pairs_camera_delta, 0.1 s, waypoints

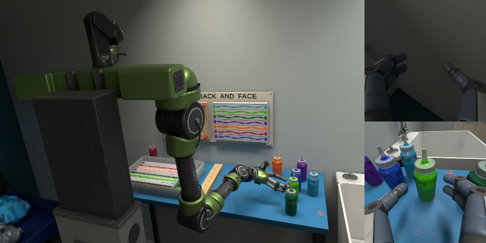R 480 290 1306, 94 30 -12, -21 28 -94, 65, tips 0 -41 146, 12 41 146, -12 40 146. L -399 -462 1663, -1 -77 64, 11 64 76, 65, tips 0 41 145, 12 -41 146, -12 -41 146. Base. Camera 805, -10 -95 -30

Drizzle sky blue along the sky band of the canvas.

R: position x=-21 y=-37 z=-8 rotation rx=-1.3 ry=-6.7 rz=-0.2 grip=-1 thumb thumb_x=+0 thumb_y=+1 thumb_z=+0 index index_x=+0 index_y=-1 index_z=+0 middle middle_x=+0 middle_y=-1 middle_z=+0 | L: position x=-1 y=+0 z=+0 grip=+1 thumb thumb_x=+0 thumb_y=+0 thumb_z=+0 index index_x=+0 index_y=-1 index_z=+0 middle middle_x=+0 middle_y=-1 middle_z=+0 | base forward=+0 left=+0 turn_left=+0.0
